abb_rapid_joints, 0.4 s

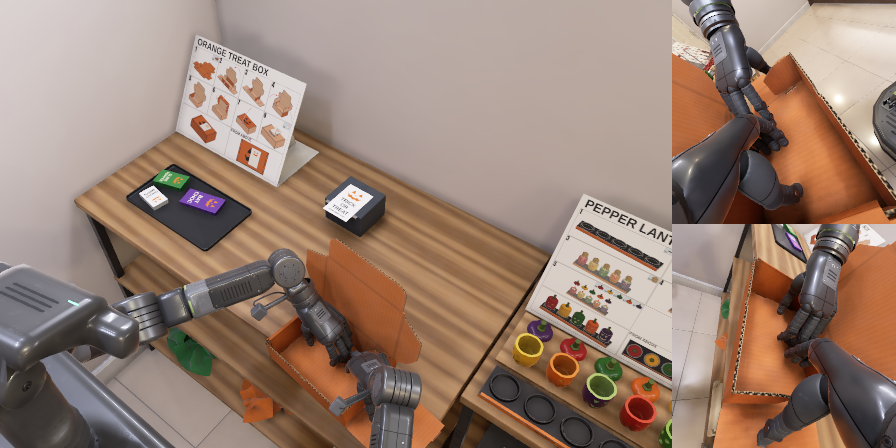R joints 23 17 -27 94 44 -73 -31, 453 -76 826, 1 0 -100, 52 86 1, 96, tips 15 -12 123, 21 106 124, 4 106 125, -12 107 122, -28 106 101. L joints 42 15 -42 68 69 -76 -66, 483 51 818, 1 0 -100, 5 100 0, 55, tips 15 -12 124, 21 -81 126, 4 -83 126, -12 -83 122, -27 -84 109. Torso joints 360. Base. Camera -27 -389 1958, 53 42 -74, 61 -79 -1
T_ROB_R: MoveAbsJ [22.6,16.5,-27.4,93.8,43.7,-73.4,-30.6], vmax, fine, tool0;
T_ROB_R: g_MoveTo 96.0;
T_ROB_R: Set_thumb [15.0,-12.3,123.0];
T_ROB_R: Set_index [21.2,105.8,124.2];
T_ROB_R: Set_middle [3.8,106.1,124.9];
T_ROB_R: Set_ring [-12.4,106.7,121.8];
T_ROB_R: Set_little [-28.4,105.7,101.3];
T_ROB_L: MoveAbsJ [41.6,15.3,-42.2,68.0,69.4,-76.3,-66.3], vmax, fine, tool0;
T_ROB_L: g_MoveTo 55.0;
T_ROB_L: Set_thumb [15.1,-11.8,124.2];
T_ROB_L: Set_index [21.0,-81.1,125.8];
T_ROB_L: Set_middle [4.0,-82.5,125.7];
T_ROB_L: Set_ring [-12.4,-82.6,121.8];
T_ROB_L: Set_little [-27.4,-84.2,109.0];
Set_torso [360.0];
Set_base [0.0,0.0,0.0];

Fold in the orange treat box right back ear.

T_ROB_R: MoveAbsJ [18.7,22.4,-24.2,98.3,48.1,-73.7,-32.6], vmax, fine, tool0;
T_ROB_R: Set_thumb [15.0,-12.5,123.2];
T_ROB_R: Set_index [21.4,104.9,124.2];
T_ROB_R: Set_middle [3.8,105.7,125.1];
T_ROB_R: Set_ring [-12.6,106.4,121.6];
T_ROB_R: Set_little [-29.1,104.8,102.2];
T_ROB_L: MoveAbsJ [41.5,15.2,-43.4,66.6,67.6,-76.3,-66.2], vmax, fine, tool0;
T_ROB_L: g_MoveTo 51.4;
T_ROB_L: Set_thumb [14.8,-11.5,124.2];
T_ROB_L: Set_index [21.1,-74.3,125.9];
T_ROB_L: Set_middle [4.1,-82.6,126.9];
T_ROB_L: Set_ring [-12.3,-82.9,121.6];
T_ROB_L: Set_little [-27.4,-84.4,109.0];
Set_base [0.1,0.1,0.0];
